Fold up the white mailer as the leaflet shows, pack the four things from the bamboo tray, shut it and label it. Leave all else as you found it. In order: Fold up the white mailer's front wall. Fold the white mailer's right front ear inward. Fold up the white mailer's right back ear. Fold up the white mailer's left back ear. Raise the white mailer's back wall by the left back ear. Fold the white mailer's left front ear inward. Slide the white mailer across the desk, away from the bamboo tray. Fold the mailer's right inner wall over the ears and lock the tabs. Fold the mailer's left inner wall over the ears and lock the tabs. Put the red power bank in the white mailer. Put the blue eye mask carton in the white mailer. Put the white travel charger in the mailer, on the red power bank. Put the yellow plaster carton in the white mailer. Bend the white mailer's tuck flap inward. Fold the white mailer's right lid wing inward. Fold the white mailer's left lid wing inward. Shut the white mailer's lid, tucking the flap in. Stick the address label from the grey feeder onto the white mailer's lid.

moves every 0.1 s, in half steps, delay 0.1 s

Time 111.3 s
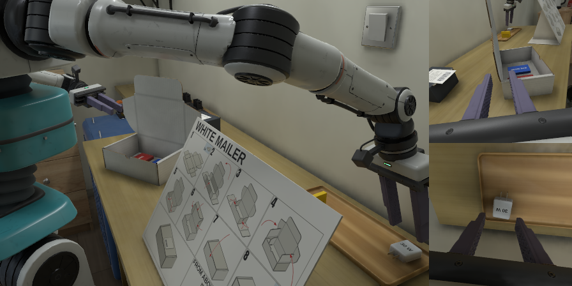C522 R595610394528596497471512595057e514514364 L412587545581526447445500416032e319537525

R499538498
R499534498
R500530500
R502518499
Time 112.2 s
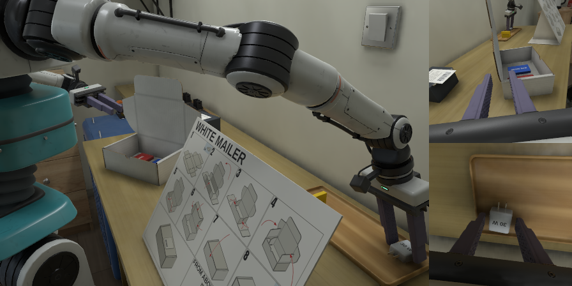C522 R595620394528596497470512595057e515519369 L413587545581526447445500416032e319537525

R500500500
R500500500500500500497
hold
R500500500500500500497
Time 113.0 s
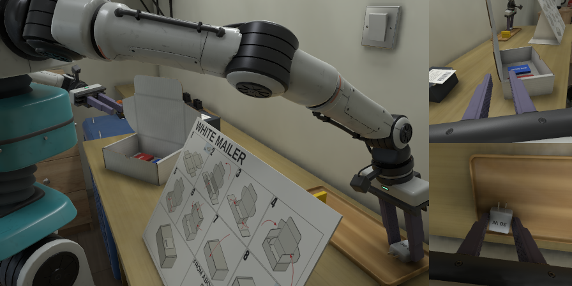C522 R595620394528596497470512595045e515519369 L413587545581526447445500416032e319537525

hold
R500500500500500500497
hold
R500500500500500500497
hold
R500496500
R500470500
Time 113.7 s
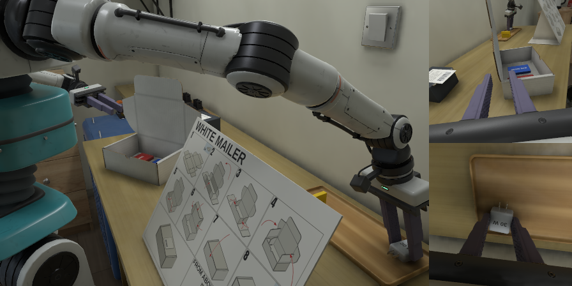C522 R595620394528596497470512595041e515519369 L413587545581526447445500416032e319537525

R500446500
R500458500
hold
hold
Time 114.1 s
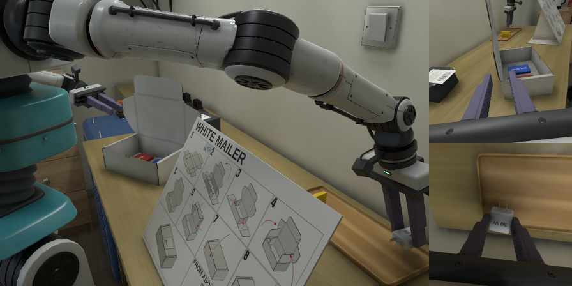C522 R595612393529596497470512595041e515515366 L412587545581526447445500416032e319537525

hold
R479464517
R456434536
R439436553500494500500
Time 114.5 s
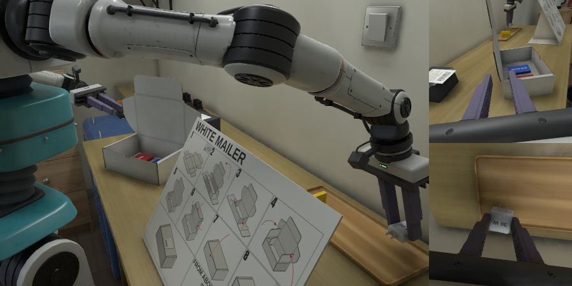C522 R592607396529596497470512595041e514513363 L413587545581526447445500416032e319537525

R425458567500488500500
R416478577501484502500
R409490581501480502500
R407494582500480500500
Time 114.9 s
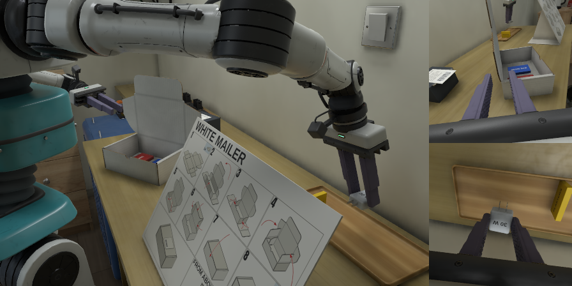C522 R575598411529596500461512591041e511509356 L413587545581526447445500416032e319537525

R407496582501480502500
R408496584501478502500
R407496582499478503500
R405496583499480503500e519504538
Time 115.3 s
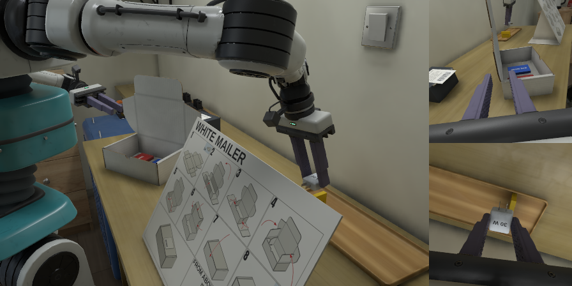C522 R557597428529596504448512585041e512510358 L413587545581526447445500416032e319537525

R408496584501480502500
R408494584500478500500
R407496582500478500500
R407494582501480502500
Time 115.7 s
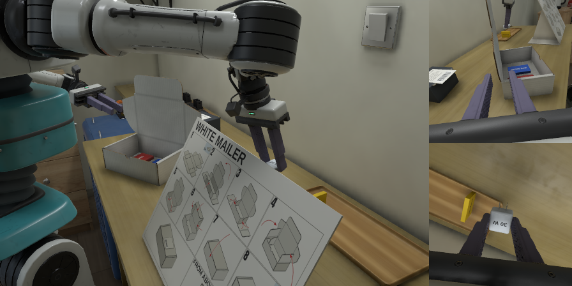C522 R533596448528596509434512574041e516512368 L413587545581526447445500416032e319537525

R407494582501480502500e514508578
R407494582500480500500
R407494582500480500500
R403498577501482502500
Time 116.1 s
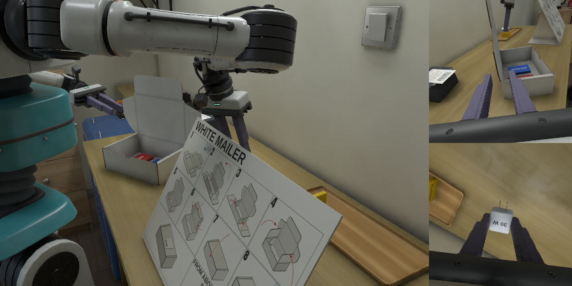C522 R512595467526596513423512563041e519514386 L413587545581526447445500416032e319537525

R401500572501486502500
R396500565
R394502559
R395504557
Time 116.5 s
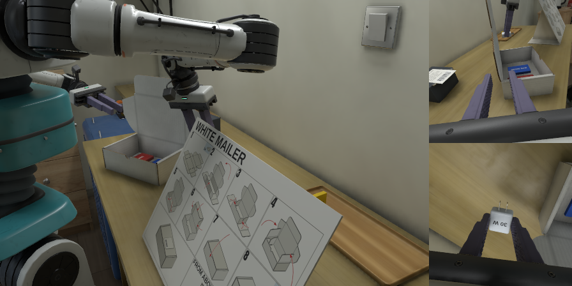C522 R490595482524596515418512557041e517518408 L413587545581526447445500416032e319537525

R400504557
R399504555
R399504555
R397502556
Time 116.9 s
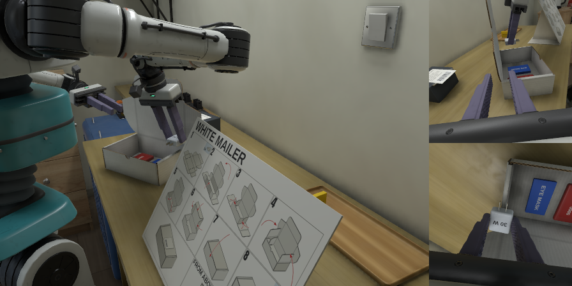C522 R467596495524596515418512557041e507523431 L413587545581526447445500416032e319537525

R397502556
R399504555
R403508554
R420528543
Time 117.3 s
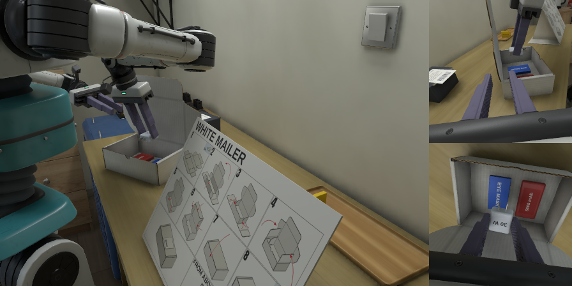C522 R444597507524596514419512557041e489525450 L413587545581526447445500416032e319537525

R445552529
R474568516
R493572505
R500560500
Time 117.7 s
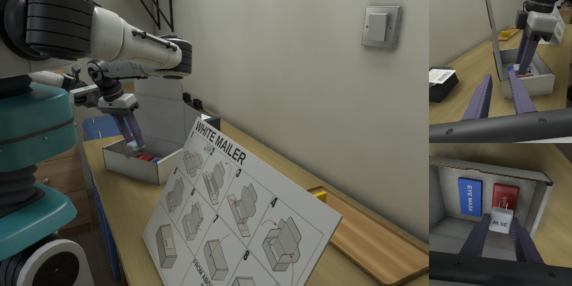C522 R434609513524596514419512557041e476530457 L413587545581526447445500416032e319537525

R500540500502498499509
R502520499
hold
hold
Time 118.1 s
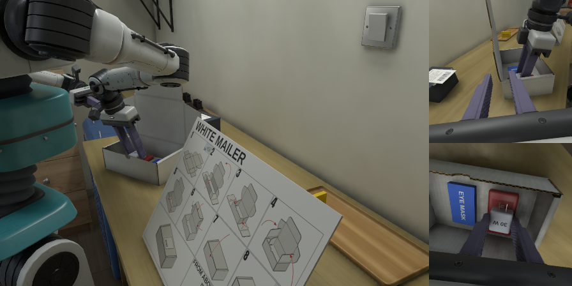C522 R434616513525596515418512556041e474535456 L413587545581526447445500416032e319537525

hold
hold
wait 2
R500460500
R502422499500500500497
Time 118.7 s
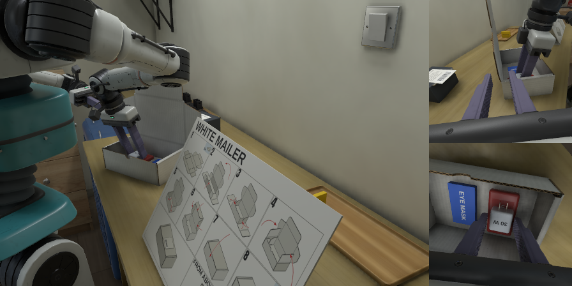C522 R434616513524596515418512556050e474535456 L413587545581526447445500416032e319537525

R512414493
R530424484499500503500e544468486
R563452468500500504500
R591484453500500504500
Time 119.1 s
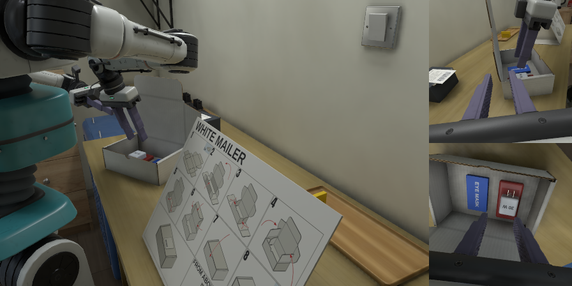C522 R438599511523596516418511556050e481526455 L412587545581526447445500416032e319537525

R604498446500500504497
R604500446500500504500
R602500447500500504497
R602500447500498506500
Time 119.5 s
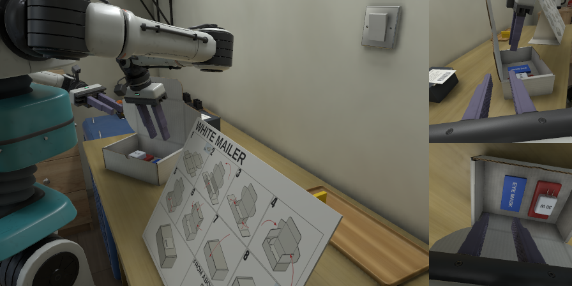C522 R459597500520597517417507556044e501524439 L413587545581526447445500416032e319537525

R604498446500498506497
R604498446500500504500
R602500447500500504496
R601500445500500504500
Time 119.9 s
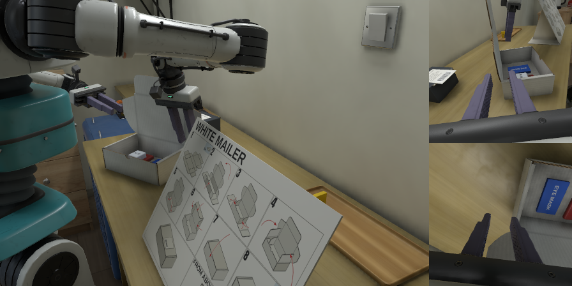C522 R482596488515597518417503555038e514520415 L413587545581526447445500416032e319537525

R602502442500504504500
R599504439499510503500
R597506435498514501500
R596508432500518500500
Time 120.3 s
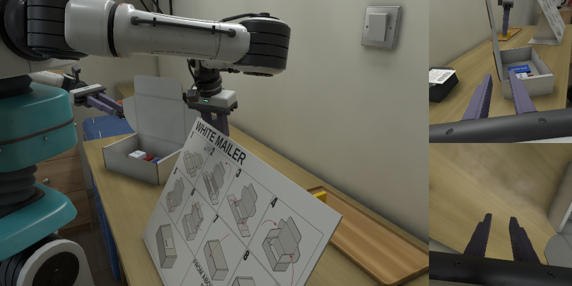C522 R504597475512598517418500558034e519517393 L413587545581526447445500416032e319537525

R595510428500522500500
R595512428500524500500
R593510429500524500500
R592510427500524500500
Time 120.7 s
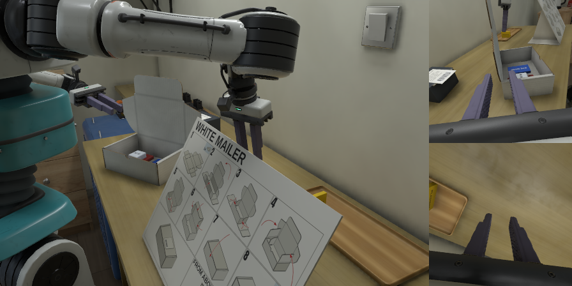C522 R523598461514598516427500568034e518515376 L413587545581526447445500416032e319537525

R592512427499524498500
R593512429499524498500
R593510429500524500500
R587510431500524500500
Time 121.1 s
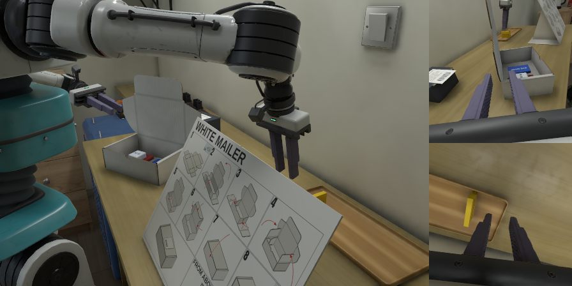C522 R546601443517598512442499582034e515513366 L413587545581526447445500416032e319537525

R552506457499514498500
R517502487
hold
hold
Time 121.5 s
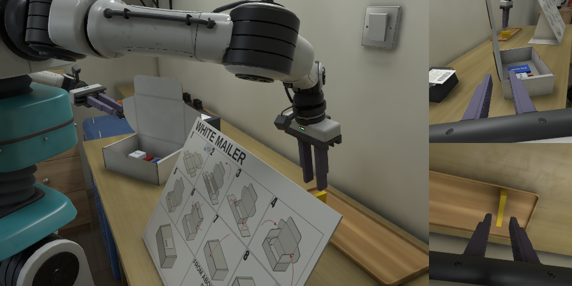C522 R558603433518598511452499587034e514512363 L413587545581526447445500416032e319537525

R498500501
hold
R500512500
R500534500
